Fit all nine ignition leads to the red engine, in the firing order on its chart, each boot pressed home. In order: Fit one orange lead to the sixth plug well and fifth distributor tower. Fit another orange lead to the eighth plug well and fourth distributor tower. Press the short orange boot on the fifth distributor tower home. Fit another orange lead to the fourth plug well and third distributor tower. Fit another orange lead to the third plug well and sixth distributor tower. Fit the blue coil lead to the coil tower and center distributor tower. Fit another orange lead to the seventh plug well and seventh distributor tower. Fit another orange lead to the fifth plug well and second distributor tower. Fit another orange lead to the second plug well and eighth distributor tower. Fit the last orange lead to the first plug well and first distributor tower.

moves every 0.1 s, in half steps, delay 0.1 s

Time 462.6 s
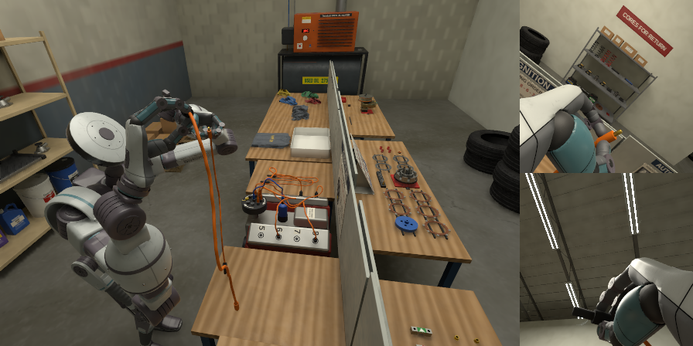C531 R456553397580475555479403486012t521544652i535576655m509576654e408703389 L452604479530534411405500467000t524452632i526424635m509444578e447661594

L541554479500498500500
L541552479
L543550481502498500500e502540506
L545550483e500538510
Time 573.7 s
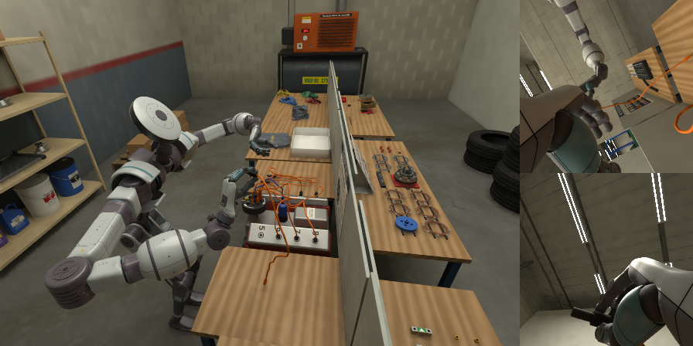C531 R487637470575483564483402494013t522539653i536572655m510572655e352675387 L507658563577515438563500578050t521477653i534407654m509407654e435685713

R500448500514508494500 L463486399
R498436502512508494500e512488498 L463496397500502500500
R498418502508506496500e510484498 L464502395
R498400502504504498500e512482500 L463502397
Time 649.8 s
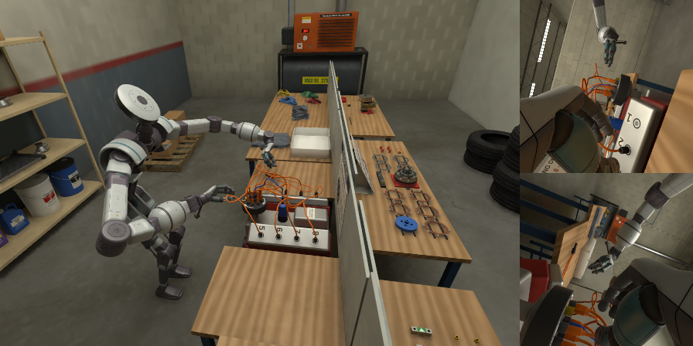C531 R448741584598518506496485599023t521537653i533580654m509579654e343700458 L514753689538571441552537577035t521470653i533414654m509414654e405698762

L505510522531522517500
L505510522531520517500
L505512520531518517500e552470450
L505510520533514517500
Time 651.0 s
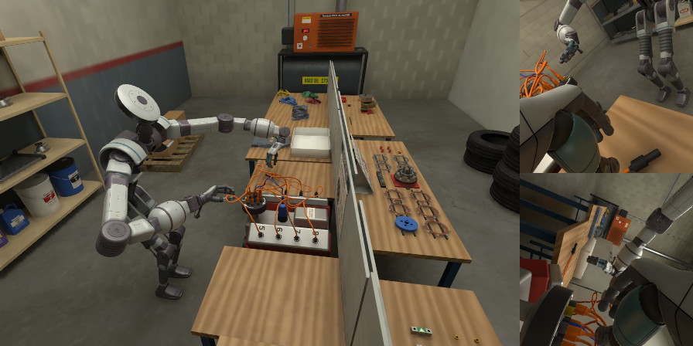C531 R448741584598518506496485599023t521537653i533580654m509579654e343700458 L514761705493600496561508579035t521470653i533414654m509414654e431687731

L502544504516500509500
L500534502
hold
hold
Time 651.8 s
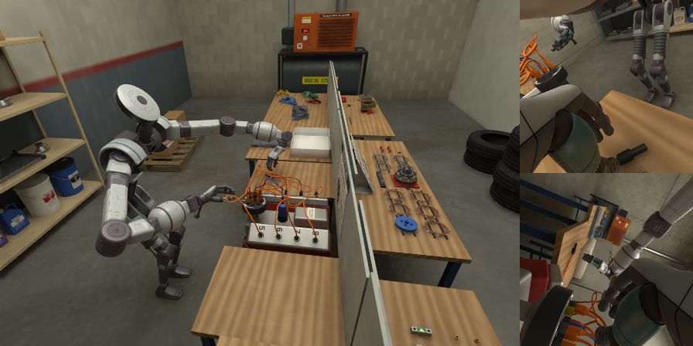C531 R448741584598518507496485599023t521537653i533580654m509579654e343700458 L514767706489599502561505579035t521470653i533414654m509414654e434689726

L494558492500502500500t500495499i500502499m500502499
L492568492t502480495i499510498m500509497
L496554496502502498500t500499500i500501500m500501500
L496540498t501491498i500504499m500505499
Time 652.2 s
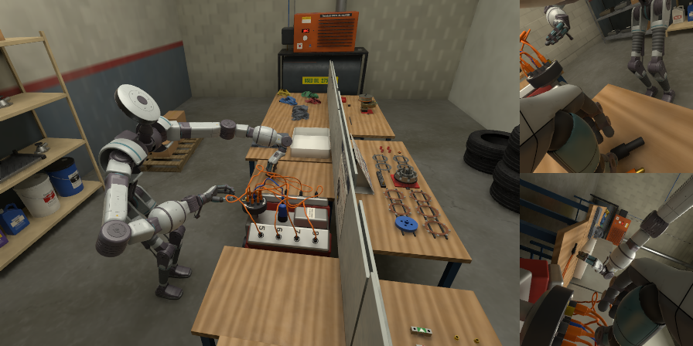C531 R448741584598518507496485599023t521537653i533580654m509579654e343700458 L512779705489599503562505579016t522457650i533421653m509421652e434696723

L496528498t499509503i501496501m500496502
L498520500
L498522502t499508502
L500524502
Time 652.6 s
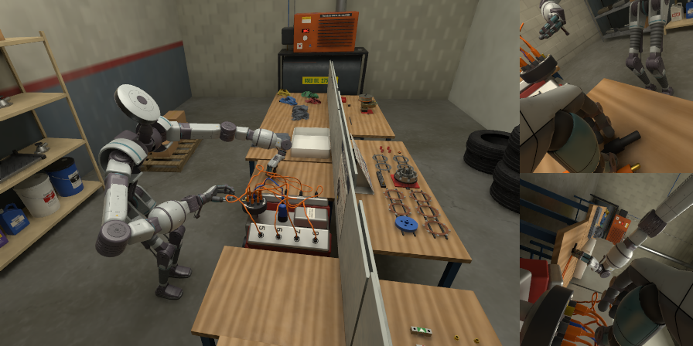C531 R448741584598518506496485599023t521537653i533580654m509579654e343700458 L512785705489599503562504579028t521465653i534418654m509417654e434698721

L500522500
L500512500
L498512500
hold
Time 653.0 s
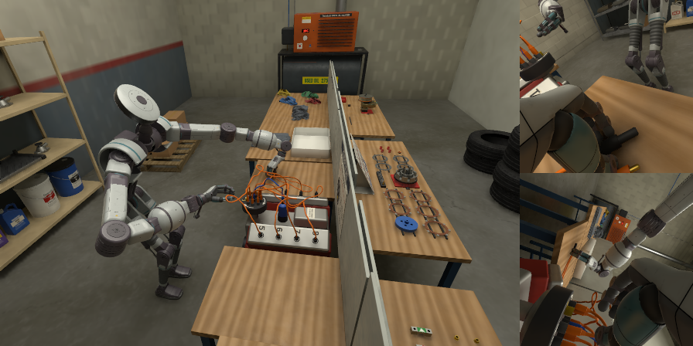C531 R447740584598518507496485599023t521537653i533580654m509579654e343700458 L512786705490599504562503579028t522466653i534417654m509417654e434699720

hold
L498508500
L498506500t499499500m501501500
L500504500t500496500i500504500m500504500
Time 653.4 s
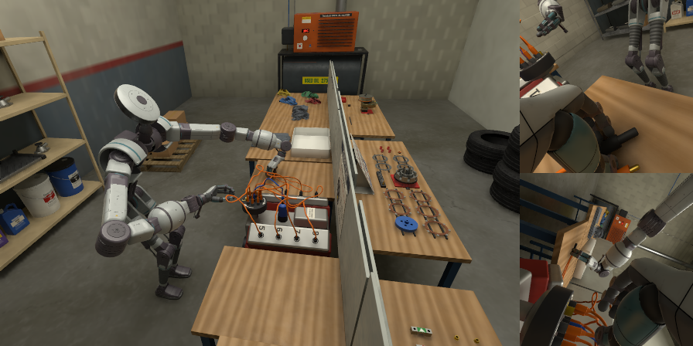C531 R448741584598518507496485599023t521537653i533580654m509579654e343700458 L512786705490599504562503579028t522466653i534417654m509417654e434699721

hold
Lt500496500m500504500
Lt500495500i500504500m500504500
Li500504500m500504500
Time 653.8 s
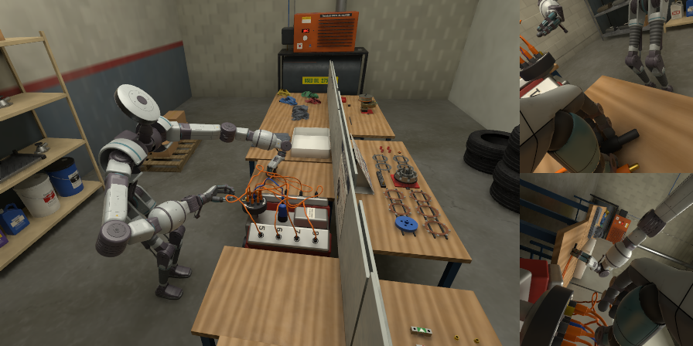C531 R448741584598518507496485599023t521537653i533580654m509579654e343700458 L512786705490599504562503579022t522464653i534422654m509422654e434699721

Lt500495500i500504500m500504500
Lt500497499i500501500m500504500
Lt500499499i500499500m500505500
Lt501486496i499505498m500504498
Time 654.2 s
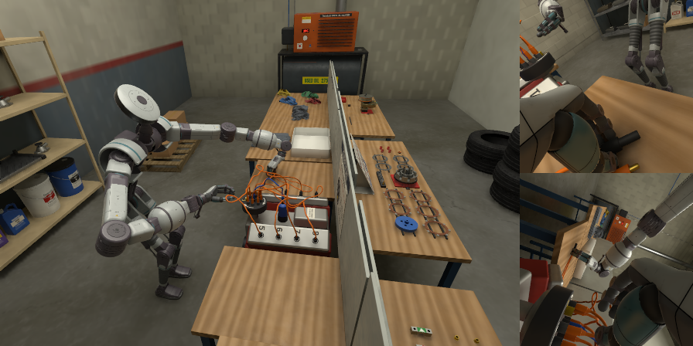C531 R448741584598518507496485599023t521537653i533580654m509579654e343700458 L512786705490599504562503579018t522463653i534424655m509426654e434699721

Lt502473491i498512496m499509495
Lt504464486i497517494m499514493
hold
hold
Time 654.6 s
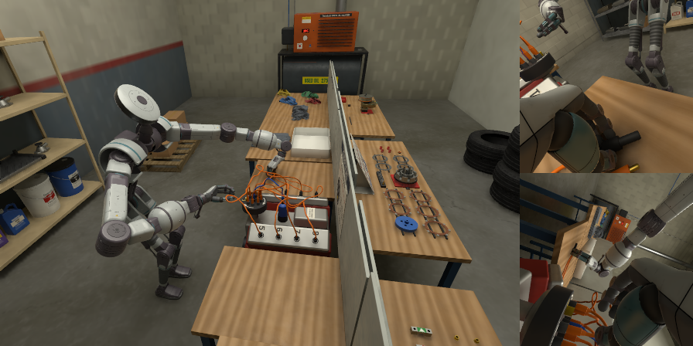C531 R448741584598518507496485599023t521537653i533580654m509579654e343700458 L512786705490599503562504579012t522458652i534424654m509427654e434699720

hold
hold
L498480500
L498456500
L500440500498500500500
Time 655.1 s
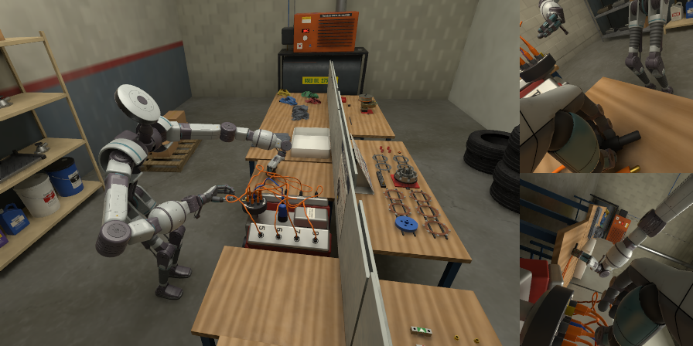C531 R448741584598518507496485599023t521537653i533580654m509579654e343700458 L512782705490599504562504579012t522458652i534424654m509427654e434697724

L496442498496498502500
L494438492492496502500e489464534
L490434488486492500500
L483430479476488499500
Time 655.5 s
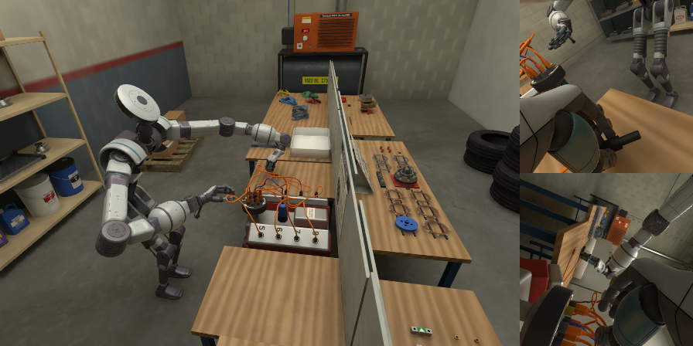C531 R448741584598518507496485599023t521537653i533580654m509579654e343700458 L511769703489599498559508580012t522458652i534424654m509427654e431689731

L475428471468484501500
L473424467464484501500
L475424467464482499500
L475426467464482499500
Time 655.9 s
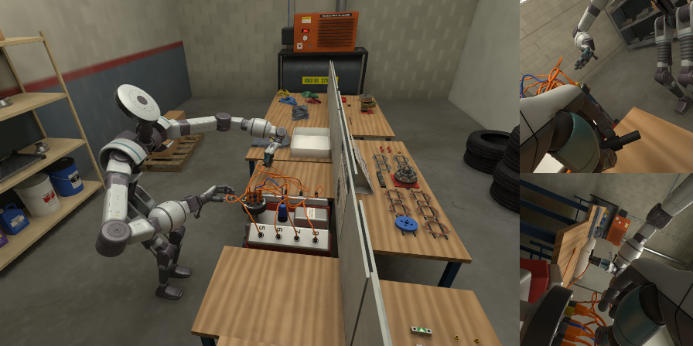C531 R448741584598518507496485599023t521537653i533580654m509579654e343700458 L506755697491597478551524582012t522458652i534424654m509427654e425687743

L473426465462482501500
L473426467462482501500
L475426471462482501500
L479424477462482501500e452500548
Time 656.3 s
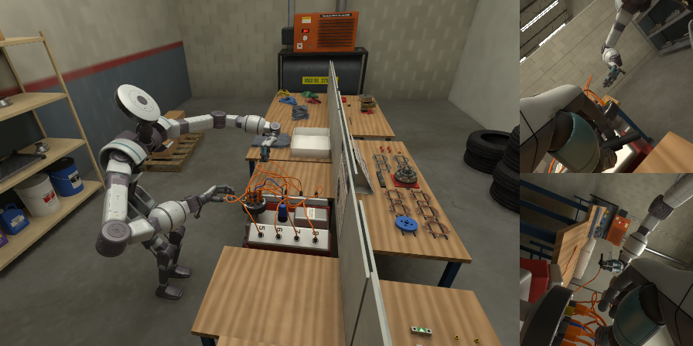C531 R448741584598518507496485599023t521537653i533580654m509579654e343700458 L501737688497587451539546579012t522458652i534424654m509427654e412687758

L485422481462482499500
L490420490462480499500
L492420498462482501500
L494416502462482499500
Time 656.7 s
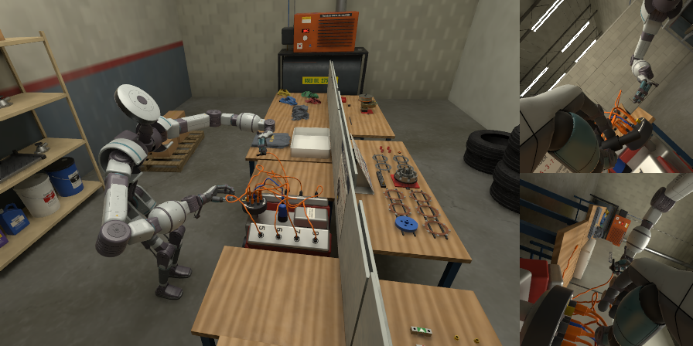C531 R448741584598518507496485599023t521537653i533580654m509579654e343700458 L498719684505572431530565570012t522458652i534424654m509427654e402687767

L498416504464482499500
L498414504464482499500
L498414504462482499500e459498529
L496416504462480499500
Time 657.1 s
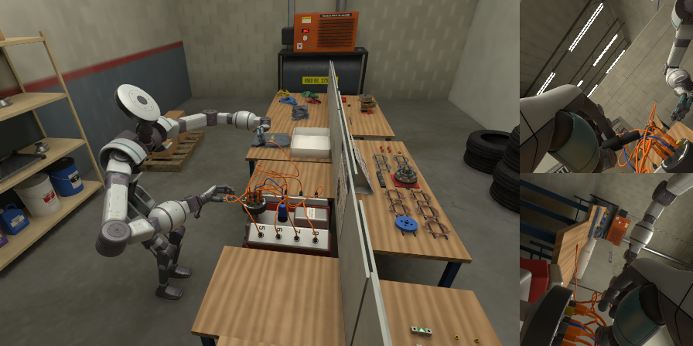C531 R448741584598518507496485599023t521537653i533580654m509579654e343700458 L498700684516552416522581555012t522458652i534424654m509427654e394687773

L496418502464480499500
L496418502464482499500
L498416502464482499500
L498416502464482499500
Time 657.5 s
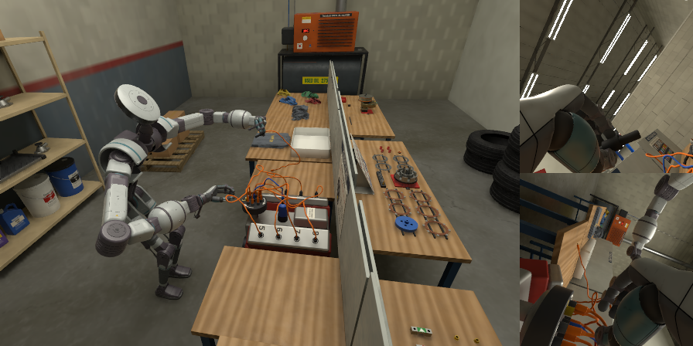C531 R448741584598518507496485599023t521537653i533580654m509579654e343700458 L498684684526533409517591538012t522458652i534424654m509427654e388688777

L498418500464482499500
L498422500464482499500
L498428500468484499500
L498442500474486499500e486500508
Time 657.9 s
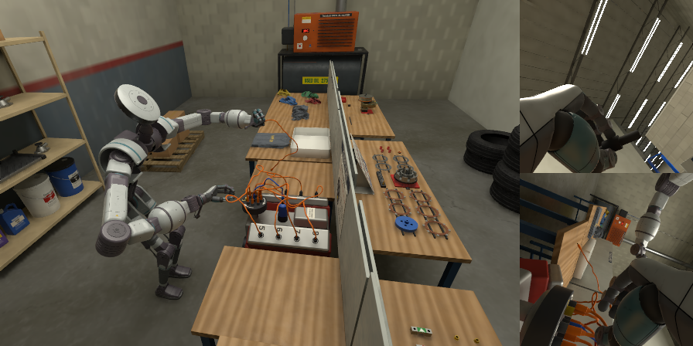C531 R448741584598518507496485599023t521537653i533580654m509579654e343700458 L498664684539508408513598514012t522458652i534424654m509427654e382689780

L498456500480490499500
L498462500484492497500
R500496504t500498500i500502500m500502500 L500462498484492497500
R507474518500498500500t500494500i500506500m500506500 L500460500486492500500
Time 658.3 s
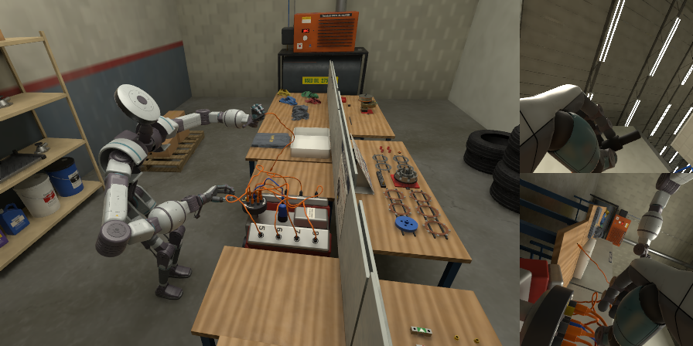C531 R448740584598518507496485599023t521536653i533580654m509580654e343700458 L498654684546496411514599503012t522458652i534424654m509427654e381689781

R515450539498496500500t500491500i500509500m500509500 L498458498486492500500
R520428555498494500500t500489500i500511500m500511500 L498454500486492500500
R522418563498494500500t500491500i500508500m500509500e577450519 L500458500488494500500
R524416569496492500500i500505500m500505500e585440525 L498456500488494500500
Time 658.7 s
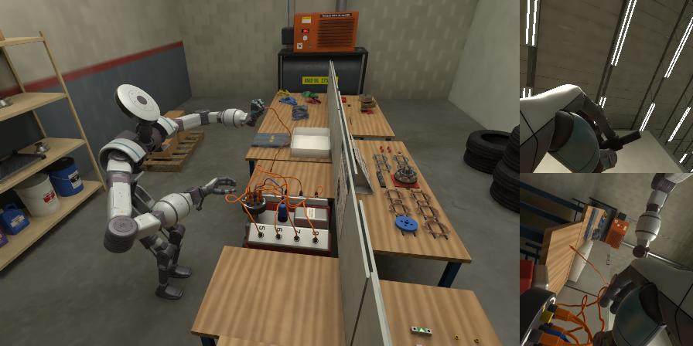C531 R452727594598518510492486599046t521525653i534591654m509591654e355694461 L498645684550488414513599494012t522458652i534424654m509427654e380690781

R524418573496492498500e589436533 L498456500488494500500
R523420577498494498500 L498454500488494498500
R523426579498492500500 L500456500488494498500
R525428581496492500500 L500454500486492500500e504498498
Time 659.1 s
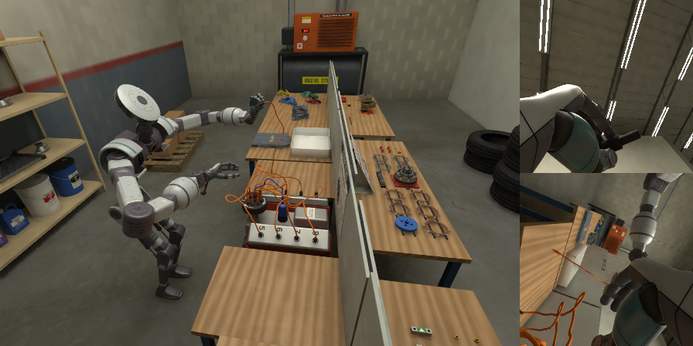C531 R456712608598517514488489599050t521523653i534593654m509593654e369684467 L498636684553482417514598487012t522458652i534424654m509427654e381690781

R525430583496492498500 L498448500488492500500
R525430583498492498500e576428559 L496426500490494500500
R525430583498492500500e570426562 L496408500494496500500
R525430585498492500500e566428568 L494394500
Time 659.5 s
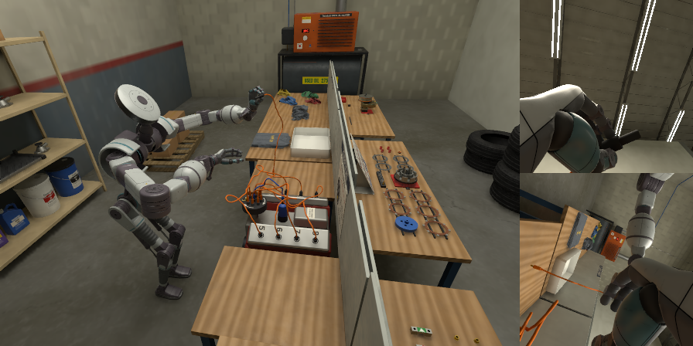C531 R462696628597516520481491598050t521523653i534593654m509593654e390665482 L498620684557475422515597480012t522458652i534424654m509427654e383689780

R525436587496494498500e562430570 L494390500
R529446589496494498500e559438576 L496388500
R533454595498492498500e557446580 L496386502
R535464597498492500500e555456584 L496390502
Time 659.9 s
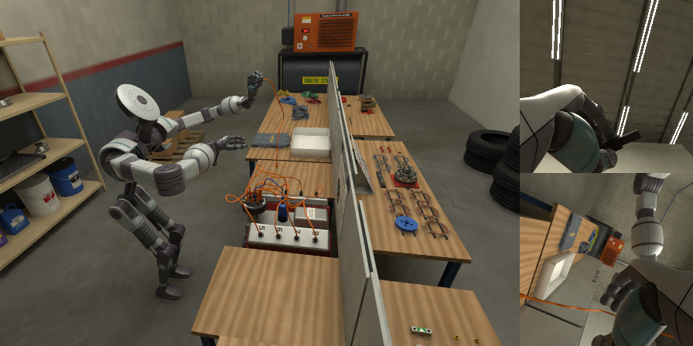C531 R468684647596516524476494597050t521523653i534593654m509593654e403652499 L497597684557475422515597480012t522458652i534424654m509427654e389684777

R535464599498492500500e551458588 L496386502
R533464599496492498500 L494384502
R533466599496492498500 L494386500
R533464599498492498500 L494386502e529450479
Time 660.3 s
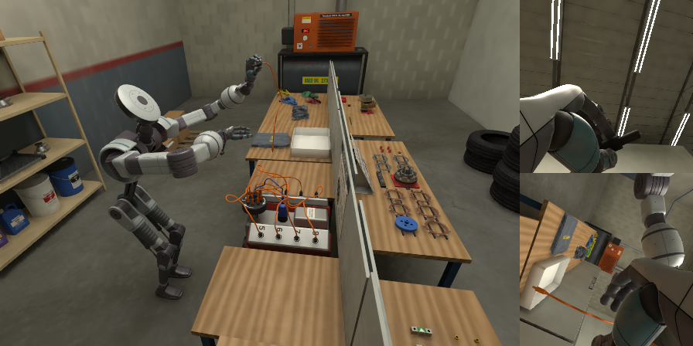C531 R476677669594516529471497596050t521523653i534593654m509593654e413643518 L496573684557475422515597480012t522458652i534424654m509427654e396676773

R535466599498492500500 L496386502e529442477
R535466597498492498500 L496388502e523436479
R533468595498492498500 L496392500e519434479
R529472581498494498500 L496404502e517438481
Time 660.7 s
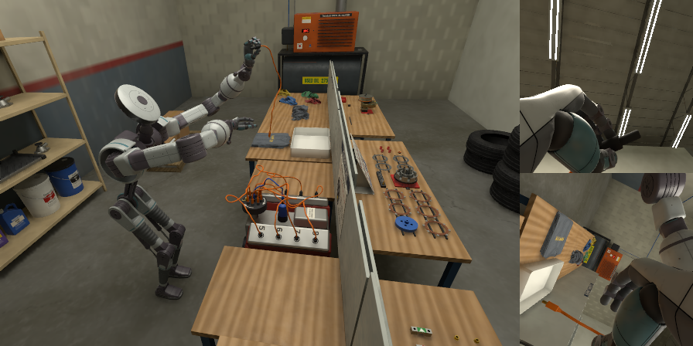C531 R483670690593516534466499594050t521523653i534593654m509593654e419636538 L496550684557475422515597480012t522458652i534424654m509427654e400662769

R522476563498494500500e509488540 L496424500e511450482
R513490534e505490532 L500460500e504472488
Re499490516 L500484498
hold
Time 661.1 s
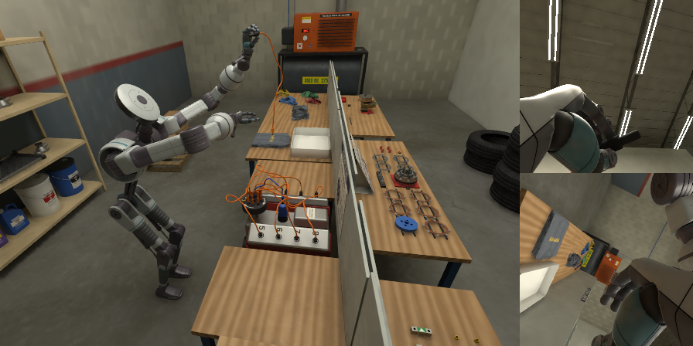C531 R486667699592516536464500593050t521523653i534593654m509593654e420633547 L495540684557475422515597480012t522458652i534424654m509427654e401655766

hold
hold
hold
R498502500
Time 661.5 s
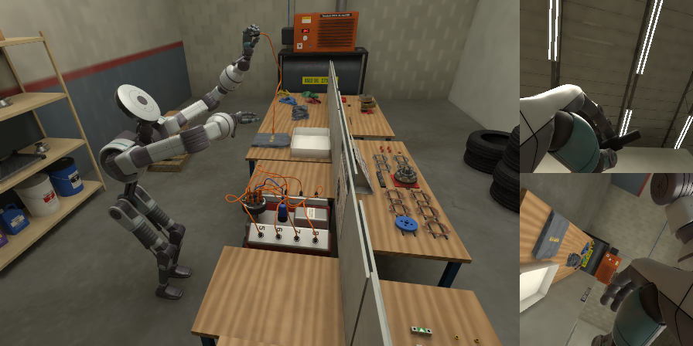C531 R486667698592516536464499593050t521523653i534593654m509593654e420633546 L495539684557474422515597479012t522458652i534424654m509427654e402655766

hold
hold
hold
hold
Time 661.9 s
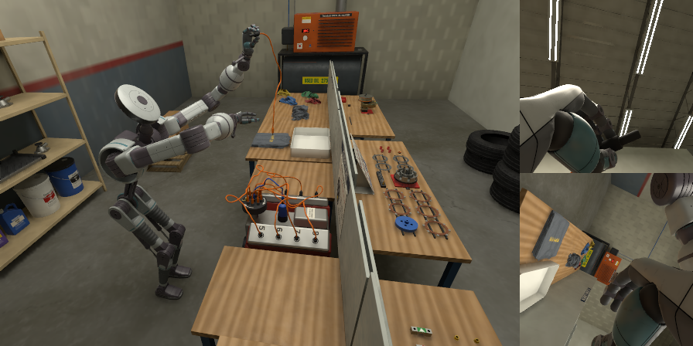C531 R486667698592516536464499593050t521523653i534593654m509593654e420633546 L495539684557474422515597479012t522458652i534424654m509427654e402655766

hold
hold
hold
hold
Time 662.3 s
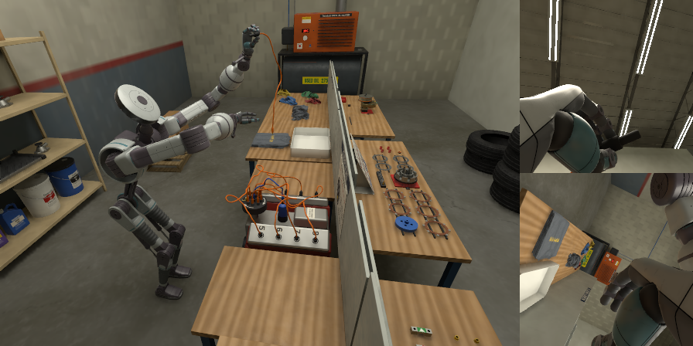C531 R486667699592516536464499593050t521523653i534593654m509593654e420633546 L495539684557474422515597479012t522458652i534424654m509427654e402655766

hold
hold
hold
hold
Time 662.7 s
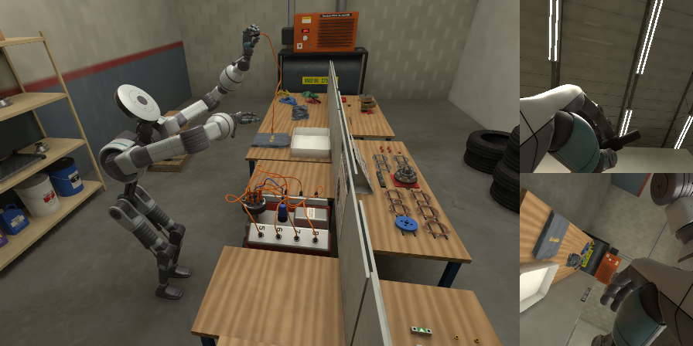C531 R486667698592516536464499593050t521523653i534593654m509593654e420633546 L495539684557474422515597479012t522458652i534424654m509427654e402655766

hold
hold
hold
hold
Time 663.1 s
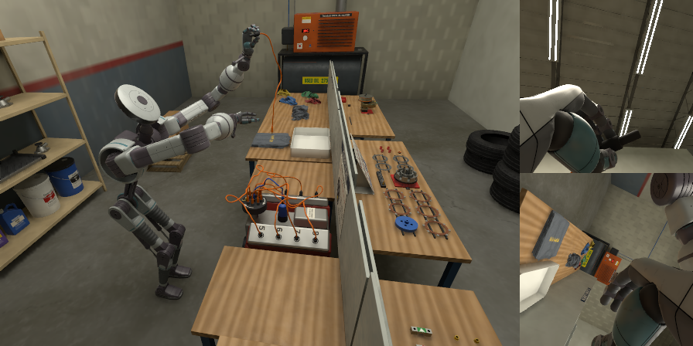C531 R486667698592516536464499593050t521523653i534593654m509593654e420633546 L495539684557474422515597479012t522458652i534424654m509427654e402655766

hold
hold
hold
hold
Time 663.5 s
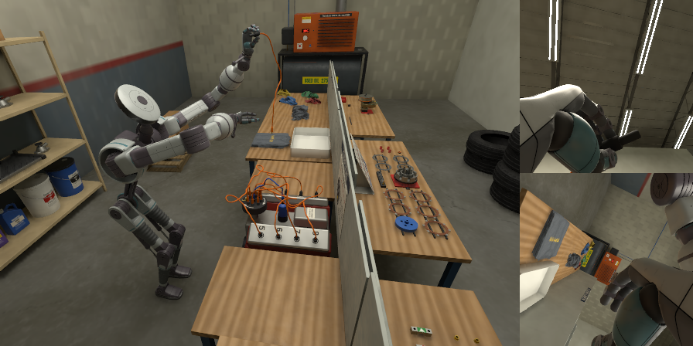C531 R486667698592516536464499593050t521523653i534593654m509593654e420633546 L495539684557474422515597479012t522458652i534424654m509427654e402655766

hold
hold
hold
hold
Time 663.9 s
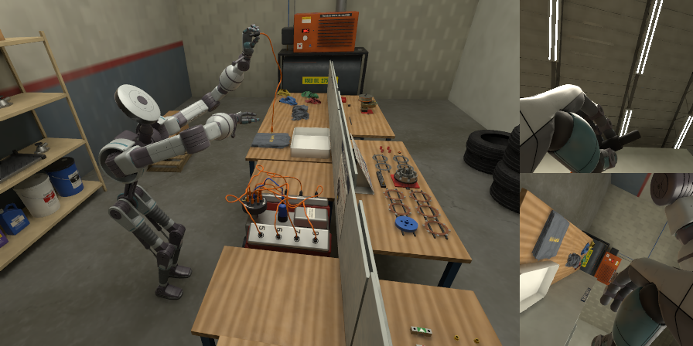C531 R486667698592516536464499593050t521523653i534593654m509593654e420633546 L495539684557474422515597479012t522458652i534424654m509427654e402655766

hold
hold
hold
hold
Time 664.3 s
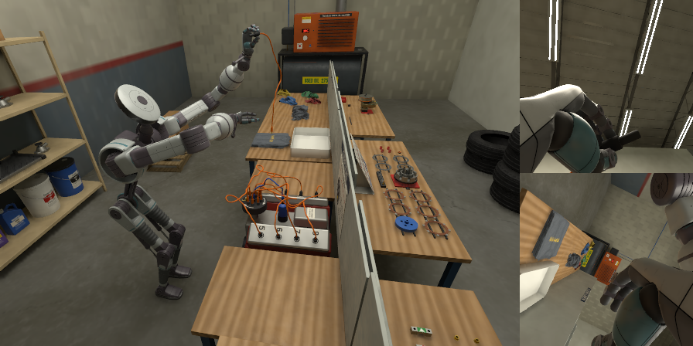C531 R486667698592516536464499593050t521523653i534593654m509593654e420633546 L495539684557474422515597479012t522458652i534424654m509427654e402655766

hold
hold
hold
hold
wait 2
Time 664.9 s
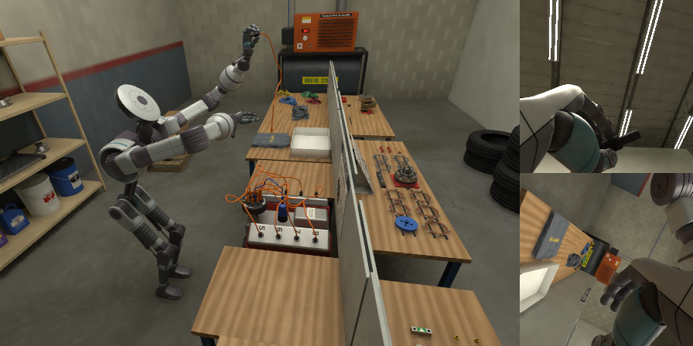C531 R486667698592516536464499593050t521523653i534593654m509593654e420633546 L495539684557474422515597479012t522458652i534424654m509427654e402655766

hold
hold
hold
hold
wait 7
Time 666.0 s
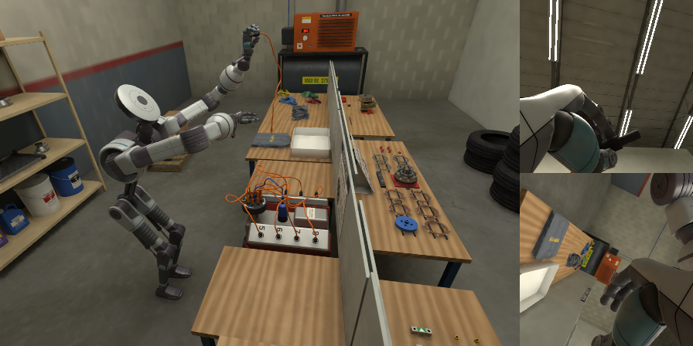C531 R486667698592516536464499593050t521523653i534593654m509593654e420633546 L495539684557474422515597479012t522458652i534424654m509427654e402655766

hold
hold
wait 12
R512512486498490500500t500505500i500497500m500497500
R529524473496480500500i500495500m500495500
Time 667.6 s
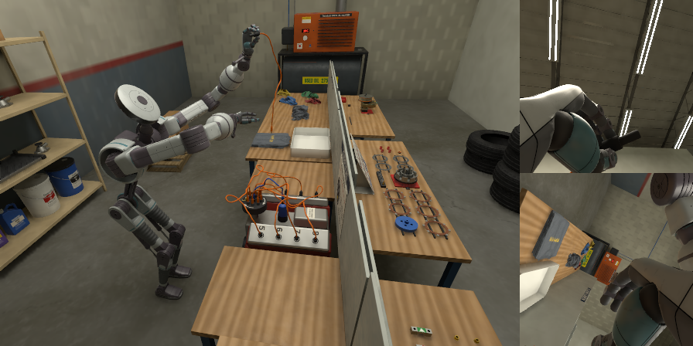C531 R486668698591516538461500592049t521524653i534593654m509593654e420634545 L495539685557474422515597479012t522458652i534424654m509427654e402655766

R543536459496472500500t500501500i500499500m500499500 L502500498
R550542456496468502500t501512498i500495499m500495499
R552544452494466502500t500501500i500499500m500499500
R551542458494466502500t501509498i500495499m500495499
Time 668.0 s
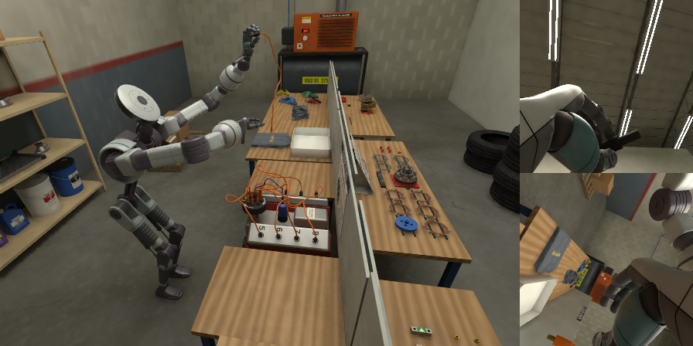C531 R495676690580518557442503582035t522532652i534588654m509588654e421645537 L496540684557474422515597479012t522458652i534424654m509427654e402655766

R549538470494470502500t499495501i500500501m500501501
R547532484496476502500
R542520501498486500500
R537512517498494500500i500501500
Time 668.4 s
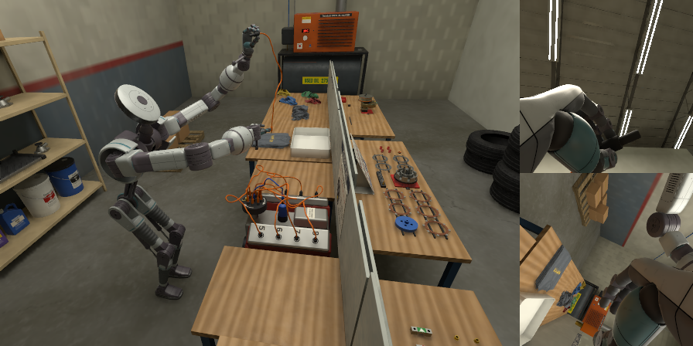C531 R504683686569521569428504570040t521528653i534588655m509588655e424653539 L495539684557474422515597479012t522458652i534424654m509427654e402655766

R533504527
R527502529500500500500
R517502519
hold
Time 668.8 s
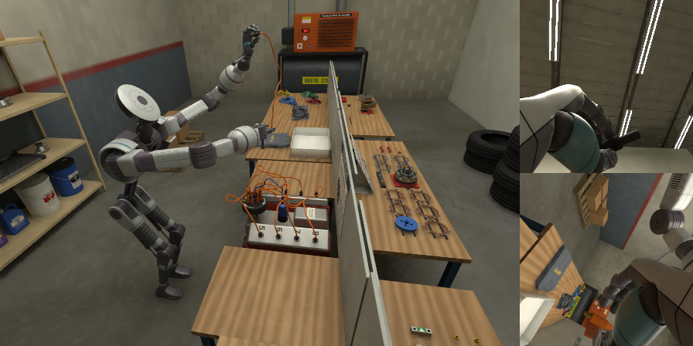C531 R510683692568521570428504569041t521528653i534588655m509589655e426654547 L495539685557474422515597479012t522458652i534424654m509427654e402655766

R500500500
hold
hold
hold
